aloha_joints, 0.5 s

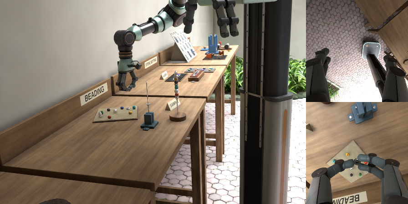R joints -27 49 113 43 -78 -12, 307 -408 139, 2 0 -100, 87 49 2, 6, tips 0 -14 129, 12 9 130, -12 9 130. L joints -18 137 122 123 -51 117, 411 361 448, 0 0 -100, 0 -100 0, 126, tips 0 75 145, 12 -74 147, -12 -74 147. Torso joints 927. Base. Camera 819 946 501, -41 -87 -28, -90 44 -7
[-0.316, 2.387, 2.123, 2.151, -0.893, 2.050, 1.00, 0.000, 0.075, 0.145, 0.012, -0.074, 0.147, -0.012, -0.074, 0.147, -0.465, 0.857, 1.967, 0.757, -1.362, -0.209, 0.05, 0.000, -0.014, 0.129, 0.012, 0.009, 0.130, -0.012, 0.009, 0.130, 0.927, 0.000, 0.000, 0.000]

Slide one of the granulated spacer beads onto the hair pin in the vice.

[-0.316, 2.388, 2.123, 2.151, -0.892, 2.050, 1.00, 0.000, 0.075, 0.145, 0.012, -0.074, 0.147, -0.012, -0.074, 0.147, -0.486, 0.841, 2.286, 0.727, -1.604, 0.251, 0.03, 0.000, -0.013, 0.128, 0.012, 0.008, 0.130, -0.012, 0.009, 0.130, 0.927, 0.000, 0.000, 0.000]
